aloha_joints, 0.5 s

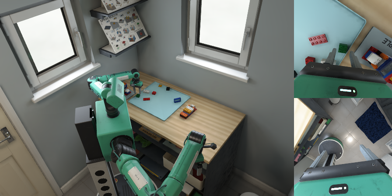R joints 133 71 -115 120 -71 97 -133, 447 -365 272, 0 0 -100, 0 -100 0, 110. L joints 106 117 -109 109 82 -88 -132, 279 676 57, -1 -1 -100, -81 59 0, 45. Torso joints 614. Base. Camera 123 -1094 1374, 11 78 -62, 98 -20 -8
[1.853, 2.043, -1.905, 1.904, 1.429, -1.540, -2.311, 0.41, 2.318, 1.241, -2.006, 2.098, -1.233, 1.697, -2.315, 1.00, 0.614, 0.000, 0.000, 0.000]

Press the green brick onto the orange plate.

[1.852, 2.041, -1.905, 1.908, 1.429, -1.541, -2.305, 0.41, 2.318, 1.242, -2.005, 2.098, -1.233, 1.698, -2.314, 1.00, 0.614, 0.000, 0.000, 0.001]
